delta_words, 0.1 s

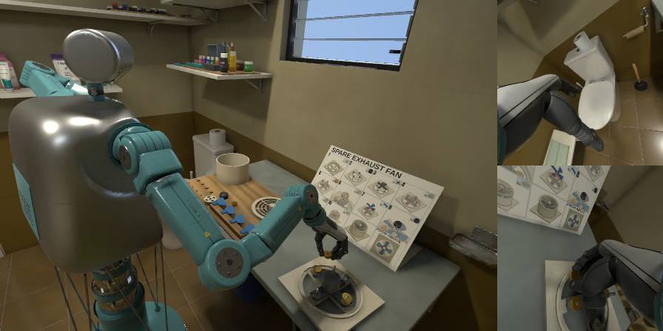R 262 555 584, -1 100 0, 99 1 -16, 16, tips 15 31 124, 25 63 126, 6 62 125. L -540 470 1222, 0 100 0, -28 0 -96, 96, tips 15 12 123, 21 -106 124, 4 -106 125. Base. Camera 627, 2 42 91, 100 -4 0

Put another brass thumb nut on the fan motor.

R right 28 down 2 near 33 cw 6 tipright 1 close 15t502513497i498491497m500496499 L right 0
